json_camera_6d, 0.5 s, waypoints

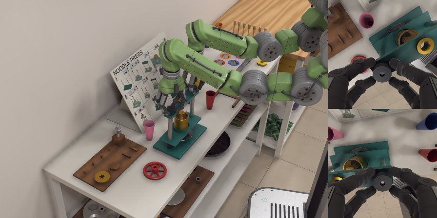R 119 -89 1729, -2 79 62, 62 -47 62, 22, tips 18 -19 147, 18 19 146, -18 19 147, -18 -19 147. L 26 -2 1617, -1 79 62, 91 -24 32, 22, tips 18 19 147, 18 -19 147, -18 -19 147, -18 19 147. Base. Camera 1216, 1 -79 -62
{"right": {"position": [0.119, -0.089, 1.729], "rotation": [-0.781, -0.396, 0.484, 0.625, -0.475, 0.620], "gripper": 0.022, "thumb": [0.018, -0.019, 0.147], "index": [0.018, 0.019, 0.146], "middle": [-0.018, 0.019, 0.147], "ring": [-0.018, -0.019, 0.147]}, "left": {"position": [0.026, -0.002, 1.617], "rotation": [-0.404, -0.570, 0.716, 0.915, -0.241, 0.324], "gripper": 0.022, "thumb": [0.018, 0.019, 0.147], "index": [0.018, -0.019, 0.147], "middle": [-0.018, -0.019, 0.147], "ring": [-0.018, 0.019, 0.147]}, "base": [0.000, 0.000, 0.000]}

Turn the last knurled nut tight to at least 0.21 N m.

{"right": {"position": [0.119, -0.089, 1.729], "rotation": [-0.779, -0.397, 0.485, 0.627, -0.474, 0.618], "gripper": 0.007, "thumb": [0.018, -0.011, 0.147], "index": [0.018, 0.011, 0.146], "middle": [-0.018, 0.010, 0.147], "ring": [-0.018, -0.011, 0.147]}, "left": {"position": [0.026, -0.003, 1.617], "rotation": [-0.401, -0.570, 0.717, 0.916, -0.240, 0.322], "gripper": 0.006, "thumb": [0.018, 0.010, 0.147], "index": [0.018, -0.010, 0.147], "middle": [-0.018, -0.011, 0.147], "ring": [-0.018, 0.011, 0.147]}, "base": [0.000, 0.000, 0.000]}
